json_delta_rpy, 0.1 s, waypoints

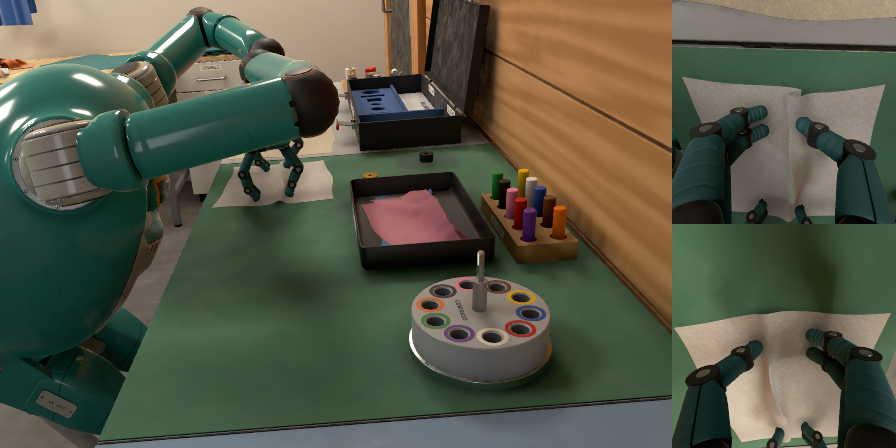R 356 86 17, -2 1 -100, -99 10 2, 48, tips 0 -32 146, 12 32 147, -12 33 147. L 370 261 16, -2 0 -100, 99 -11 -2, 29, tips 0 22 143, 12 -26 145, -12 -24 145. Base. Camera 381 -1054 433, 8 91 -40, 99 -11 -7

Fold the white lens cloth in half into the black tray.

{"right": {"position": {"x": 1.3, "y": -0.8, "z": -3.5}, "rotation": {"roll": -0.2, "pitch": 0.5, "yaw": -0.1}, "grip": 0.00, "thumb": {"thumb_x": 0.0, "thumb_y": 27.3, "thumb_z": -8.4}, "index": {"index_x": 0.0, "index_y": -21.1, "index_z": -5.5}, "middle": {"middle_x": 0.0, "middle_y": -21.6, "middle_z": -5.2}}, "left": {"position": {"x": 1.1, "y": 0.6, "z": -2.8}, "rotation": {"roll": -0.1, "pitch": -0.1, "yaw": 0.0}, "grip": 0.13, "thumb": {"thumb_x": 0.0, "thumb_y": -4.8, "thumb_z": 0.0}, "index": {"index_x": 0.0, "index_y": 8.4, "index_z": -0.3}, "middle": {"middle_x": 0.0, "middle_y": 6.2, "middle_z": -0.5}}, "base": {"forward": 0.0, "left": -0.4, "turn_left": 0.0}}
